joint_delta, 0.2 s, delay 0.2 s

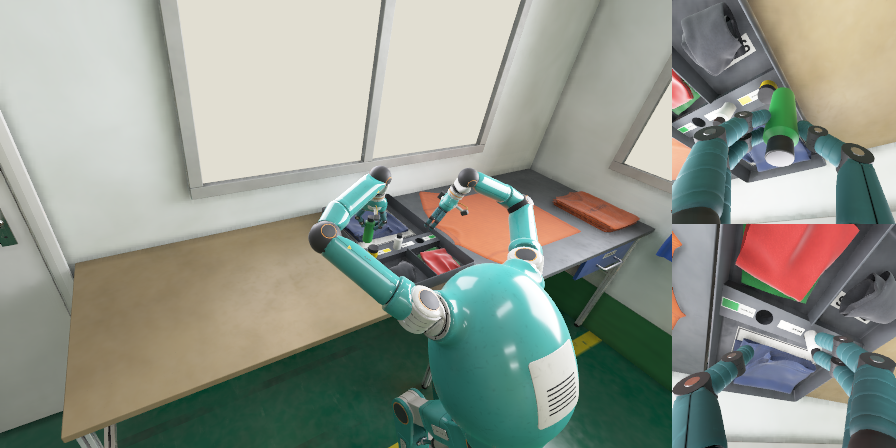R joints 114 78 -41 121 101 -99 -45, 471 -170 974, 29 17 -94, -48 88 1, 67, tips 0 -42 145, 12 41 146, -12 41 146. L joints 140 68 -71 103 -73 93 129, 518 112 1002, 22 -13 -97, 50 87 0, 28, tips 0 22 145, 12 -22 146, -12 -25 147. Torso joints 305. Base. Camera -351 818 1727, 70 -45 -55, -49 -87 8

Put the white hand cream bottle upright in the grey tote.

R421647572506589534319502t500499500i500500500m500500500 L526403505474499495551485t500487495i500510497m500512497 B500500500
